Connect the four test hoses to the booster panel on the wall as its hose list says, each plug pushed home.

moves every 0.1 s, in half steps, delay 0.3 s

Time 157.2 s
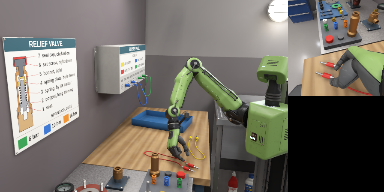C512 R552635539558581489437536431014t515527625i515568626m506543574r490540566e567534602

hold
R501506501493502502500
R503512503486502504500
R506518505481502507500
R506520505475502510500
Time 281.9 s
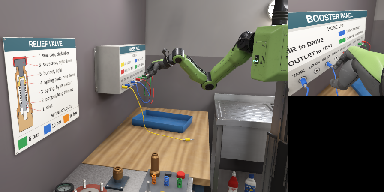C512 R506549627434574489469486594016t513525624i518568626m506544574r490540566e601558637

R508516497526470504500t502501500i499499500
R508514497526470501500t501501500
R510514495526470501500
R510512495524470500500
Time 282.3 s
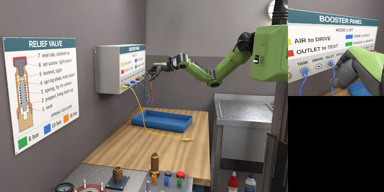C512 R508552626434574490451467581015t514526624i516568625m506544574r490540566e611554646

R508512497524470500500
R507512498523470499500
R505512497524470497500
R505510497524470497500
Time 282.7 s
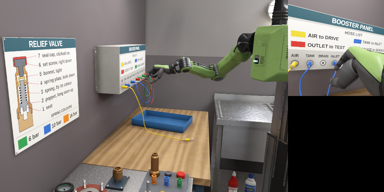C512 R510555626435576490436454561014t515527624i515567625m506544574r490540566e618546655

R505508494524468494500
R504506496524468494500
R504506496522470493500
R501506496522470493500
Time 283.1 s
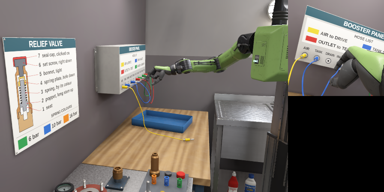C512 R511557625439578489425446538014t515527624i515567625m506544574r490540566e621533663

R500504494522468493500
R500504494524468491500
R501504493524470491500
R500504494524470491500
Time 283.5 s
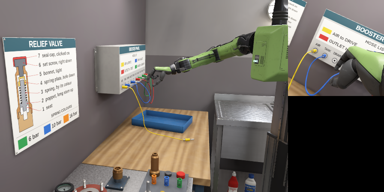C512 R512559624445583490417446511014t515527624i515567625m506544574r490540566e619518668

R500504494522470490500
R500502494522470490500
R499502492522470490500
R500502494522470490500
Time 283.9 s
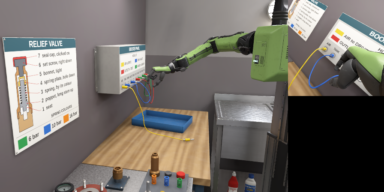C512 R513560623452587492414451483014t515527624i515567625m506544574r490540566e614503668

R500502494522470490500
R500502494524468491500
R500502494524468491500
R501504493522470490500
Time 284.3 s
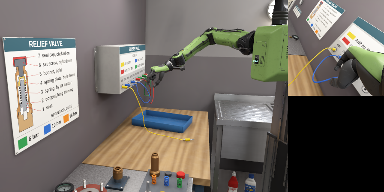C512 R513561622459591497418462458014t515527624i515567625m506544574r490540566e607489665

R499502492522470490500
R498502493522470490500
R498502493522470490500
R498504493521472489500
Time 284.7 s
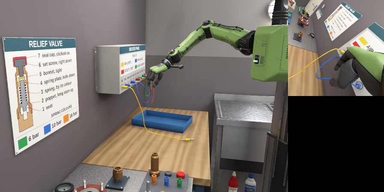C512 R513562621465594504428476435014t515527624i515567625m506544574r490540566e600479660

R497504492519474490500
R498504493517478493500
R497502495512484495500
hold
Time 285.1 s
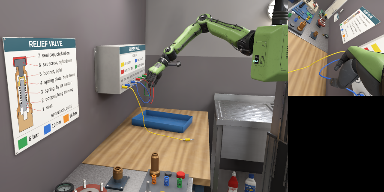C512 R513562620470595512443492419014t515527624i515567625m506544574r490540566e592471653

R500498500501496499500
hold
R500500500500500500500
hold
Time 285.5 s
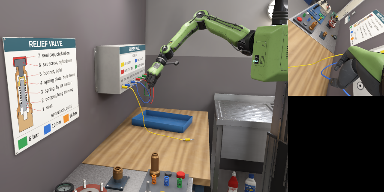C512 R512563619473595517452502412014t515527624i515567625m506544574r490540566e587468647

hold
B500500502
B500500512
B500500530
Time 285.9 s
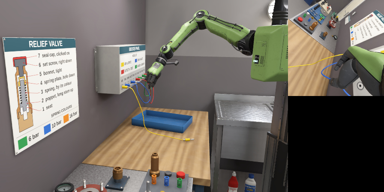C512 R512563620473595517453502412014t515527624i515567625m506544574r490540566e587468647

R500498497 B500500549
B500500558
R498500493 B500500557
B500500547
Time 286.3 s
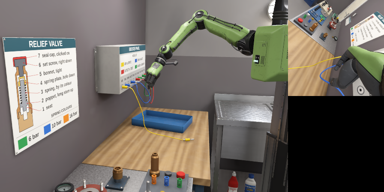C512 R510563615472595516456502410014t515527624i515567625m506544574r490540566e584468644

B500500529
hold
R502500507
hold
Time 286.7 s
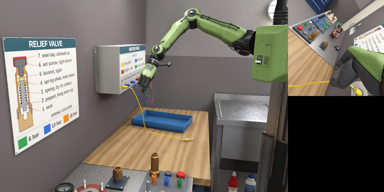C512 R501563589470595511471502404014t515527624i515567625m506544574r490540566e569467631

hold
hold
hold
R476478506502500507500
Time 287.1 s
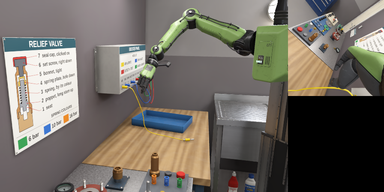C512 R501563587470595510472502404014t515527624i515567625m506544574r490540566e568468629

R453458514507502514500
R435448522510504519500
R432454525513504519500
R439466526514504518500
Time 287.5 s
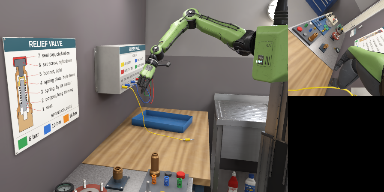C512 R499561587468594511472502404014t515527624i515567625m506544574r490540566e568467629

R452480524512504513500
R473490516509502508500
hold
hold
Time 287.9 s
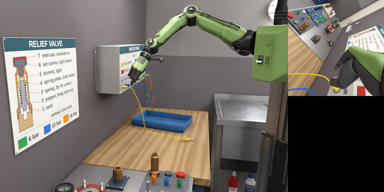C512 R486552593457588520469506405014t515527624i515567625m506544574r490540566e567464625

hold
hold
hold
R493504502502502494500t500502500i500497500
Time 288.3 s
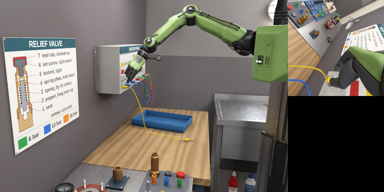C512 R482551595454586523468509406014t515527624i515567625m506544574r490540566e566463624

R488510505505504488500t501506499i501493499m500500498r500500499
R489522504508502485500t500502500i500497500m499500500r500500501
R493536502510502485500t500499500i499502500m500500501r500500501
R497540503509500490500m500500501
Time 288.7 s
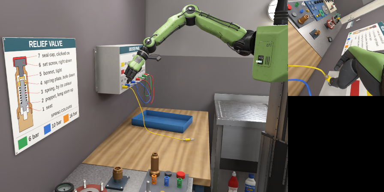C512 R481551596457587524468510406012t515528624i516565625m506544574r490540566e565463623

R499532504508500497500
R502518504
hold
R500500500500500500500
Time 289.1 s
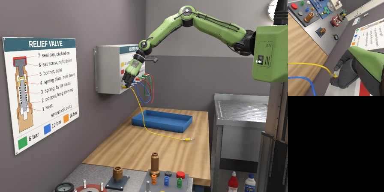C512 R480558596465588531468519407011t515528624i515565625m506544574r490540566e560466615

hold
hold
Rt500503500i500496500
Rt500504500i500495500
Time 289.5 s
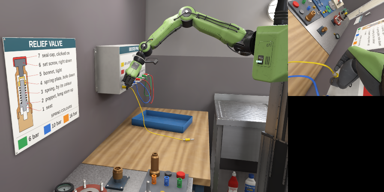C512 R480559597464588532468520408011t515528624i515565625m506544574r490540566e559467615

Rt500504500i501495500
Rt500503500i501495500
Rt500503500i501495500
Rt500503500i500495500
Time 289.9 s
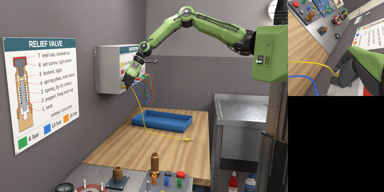C512 R480559597464588532468520408007t515531624i515562625m506544574r490540566e559467614

Rt500503500i500495500
Rt500503501i500500499
Rt500502500i501496499
Rt501508497i502489496m500500498r500500498
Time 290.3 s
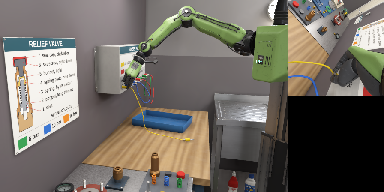C512 R480559597464588532468521408001t515534624i516557626m506544574r490540566e559467614

Rt501514494i503483494m500500497r500500497
R494502500503500500500t501508497i502489496m500500497r500500497
R492500501504500498500t501506498i501492497m500500497r500500497
R489500504504500498500t501508498i501490497m500500497r500500497
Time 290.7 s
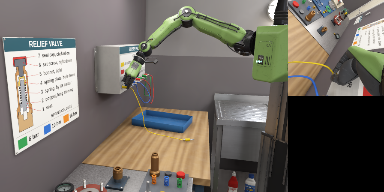C512 R480559597464588532468520408000t515536624i516555626m506544573r490540565e559466614

R485500505504500498500t500510497i501489496m500500497r500500497
R482500508504500501500t500512496i502487495m500500497r500500497
R479500508504500501500t500515495i502486494m500500497r500501497
R477500511504500501500t499517494i502485493m500500497r500501497
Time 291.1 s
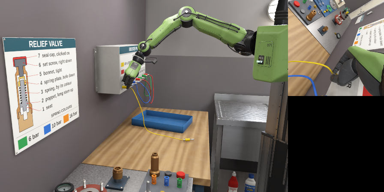C512 R480559597466588534468523408000t517535624i517554625m506544569r490540561e558467612

R472502513504500501500t499519493i502483492m500500497
R470502513506502502500r500501498
R468502515i501483493m500501498
R470504513504500501500t497518494r500502499
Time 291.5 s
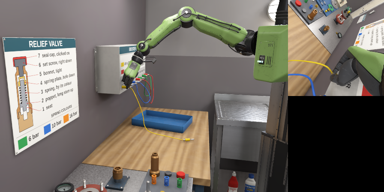C512 R479560597467587536470526408000t517535624i517553625m506544565r490541557e556468610

R468504515504500501500
hold
hold
R485502508496500507500t496513496i496484493
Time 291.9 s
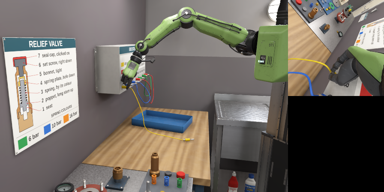C512 R478559597468587538469528409000t522535624i523554626m506545563r490543556e555469607

R497500503491500508500t498505499i498496499
R497500503t501500500i501501500
R495498503t503498500i503502500
Rt502497500i502504500
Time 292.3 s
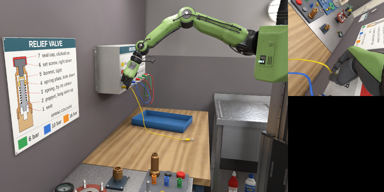C512 R478559597467587537469527409000t520535624i520554626m506545563r490543556e555469607

R497496500t500497499i502504500
R491486498t496491500i500512500m500499505r500498504
R484476497t494493500i496510500m500500506r500497506
R487480497t494496500i494507500m500500506r500497507
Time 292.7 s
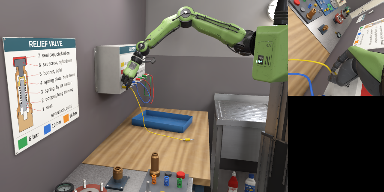C512 R478559597465587535469524408004t523532625i523557626m506545563r490543556e557467610

Rt496501500i494501500m500500506r500499505
Rm500499505r500501504
R496500499i497500500r500501505
R496494499
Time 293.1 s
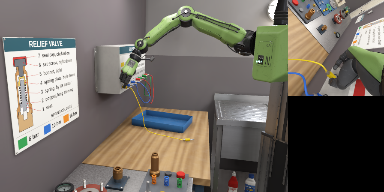C512 R476556596465587535469524408016t516525624i519567626m506544569r490540562e557467609

R504466498489502504500m500500501r500501504
R514438496479502506500
R535432494473496497500
R555446490474490485500r500500499
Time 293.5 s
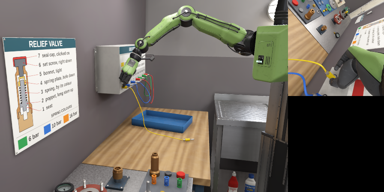C512 R476555596465587534469524408014t515526624i515567626m506543574r490540567e557466609

R564476485479484476500r500499498
R565502480488482471500
R564520479495480466500
R565524480498478466500
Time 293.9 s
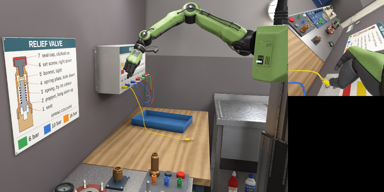C512 R484543594468593517473508404014t515526624i515567626m506543574r490541568e564461619

R568526483498478466500
R574528485498478466500
R574528485501478466500
R573530487501478466500
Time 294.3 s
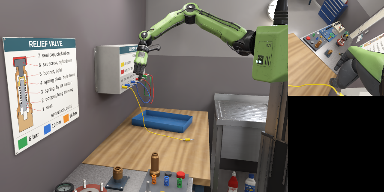C512 R498547589488599509490508401014t515526624i515567626m506543574r490540566e565461620

R571530486502480467500
R573530487502480467500
R576528490504478466500
R577528491504478466500
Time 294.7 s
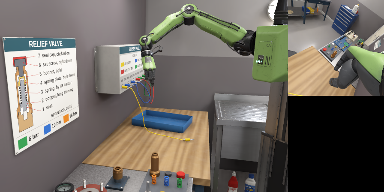C512 R514553587510599509507509401014t515526624i515567626m506543574r490540566e562463618

R573526490502480467500
R567524490501482472500
R558520492501484477500
R546516496500488482500
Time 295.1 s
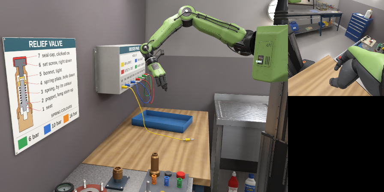C512 R530559584532594514524507403014t515526624i515567626m506543574r490540566e558466613

R528508498502492489500
R508502499501498496500
hold
hold
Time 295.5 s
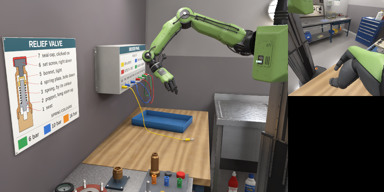C512 R542563583544588519535503406014t515526624i515567626m506543574r490540566e555469609

B500500495
B500500482
B500500463
B500500447
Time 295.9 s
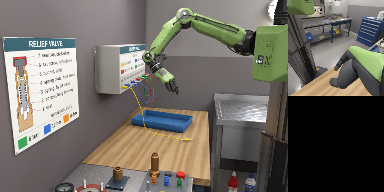C512 R542563583545587520535503406014t515526624i515567626m506543574r490540566e555469608

R503500505 B500500438
B500500437
R501500501 B500500444
B500500458
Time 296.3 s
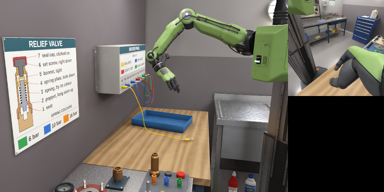C512 R546563596547587515524503403014t515526624i515567626m506543574r490540566e561469617

B500500477
hold
R498500496
hold
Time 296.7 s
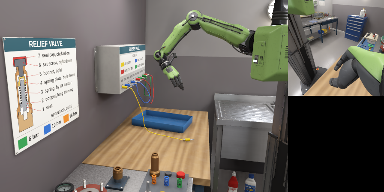C512 R555563613548587507510503400014t515526624i515567626m506543574r490540566e573469633

hold
hold
hold
R500502500
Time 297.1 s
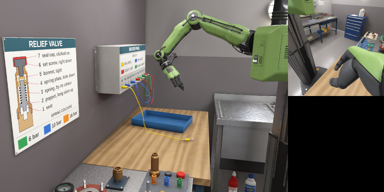C512 R555563613548587507509503400014t515526624i515567626m506543574r490540566e574469634

R499508499e500510500
R499518499e500520500
R500528500e500528500
R500536500e500534500
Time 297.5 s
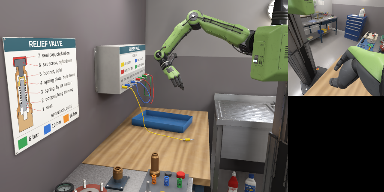C512 R555563613548587507510503401014t515526624i515567626m506543574r490540566e574469634

R500544500e500542500
R501552499e499548499
R500556500e499550499
R499554499e499550499
